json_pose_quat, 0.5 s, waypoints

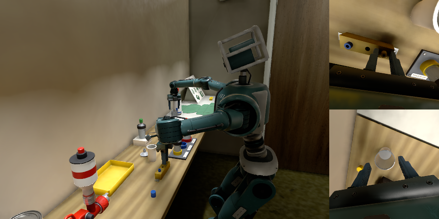R 559 -575 122, 7 -12 -99, -86 -50 0, 68. L 396 176 47, 0 0 -100, 1 -100 0, 28. Base. Camera 66 1090 606, 32 -91 -28, -95 -32 -5
{"right": {"position": [0.559, -0.575, 0.122], "rotation": [0.036, 0.865, -0.497, 0.058], "gripper": 0.068}, "left": {"position": [0.396, 0.176, 0.047], "rotation": [0.000, -1.000, -0.003, -0.001], "gripper": 0.028}, "base": [0.000, 0.000, 0.000]}

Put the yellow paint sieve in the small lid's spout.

{"right": {"position": [0.559, -0.576, 0.122]}, "left": {"position": [0.396, 0.176, 0.049], "rotation": [0.001, -1.000, 0.001, -0.001], "gripper": 0.012}}
